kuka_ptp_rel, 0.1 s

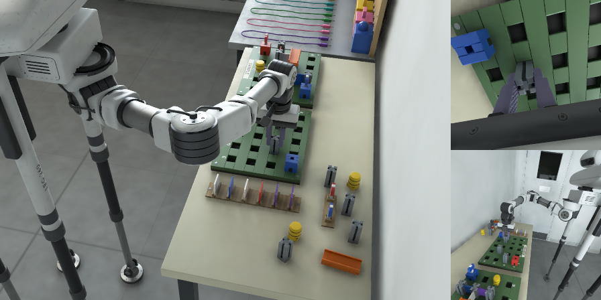R joints 36 102 -96 112 -81 80 -15, 675 155 881, 0 0 -100, -100 1 0, 23. Torso joints 607. Base. Camera 760 -872 1807, -16 71 -69, 98 22 0

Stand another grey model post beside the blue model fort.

PTP_REL {A1 -0.05, A2 -0.09, A3 -0.15, A4 -0.05, A5 -0.11, A6 -0.09, A7 -0.01}
GRIP(0.0)
